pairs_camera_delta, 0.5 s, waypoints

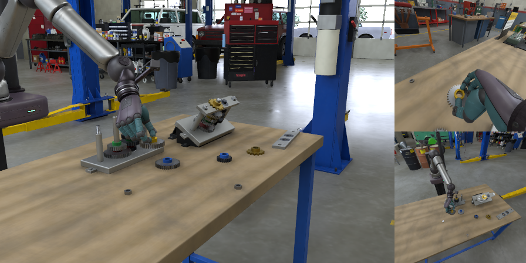R -118 26 1000, 49 86 16, -15 26 -95, 11, tips 17 28 107, 17 64 109, 7 44 64, -10 41 57, -22 41 52. Base. Camera 1256, 0 -96 -27

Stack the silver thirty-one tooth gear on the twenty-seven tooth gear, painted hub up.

position x=-80 y=-77 z=+71 rotation rx=-0.2 ry=-1.0 rz=+0.2 grip=-11 thumb thumb_x=+1 thumb_y=+19 thumb_z=-10 index index_x=+4 index_y=-18 index_z=-11 middle middle_x=+0 middle_y=+0 middle_z=-1 ring ring_x=+0 ring_y=+1 ring_z=-1 little little_x=+0 little_y=+0 little_z=-1 | base forward=+0 left=+0 turn_left=+0.0
